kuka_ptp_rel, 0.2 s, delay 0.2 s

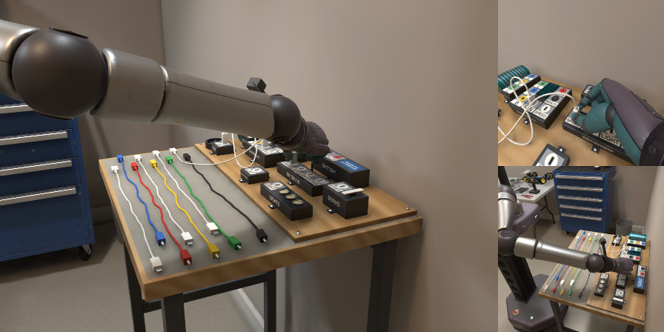R joints 51 99 74 66 -33 27 -24, 713 -17 872, 5 64 -76, 98 13 17, 0, tips 18 38 124, 16 60 127, 7 45 63, -10 43 56, -22 42 51. Torso joints 752. Base. Camera 265 -842 1190, 36 87 -34, 92 -39 -2

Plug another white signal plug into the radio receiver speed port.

PTP_REL {A1 -0.88, A2 -4.22, A3 -4.41, A4 2.20, A5 0.91, A6 -3.63, A7 7.63}
SET_base({forward 0.0, left 0.1, turn_left 0.05})
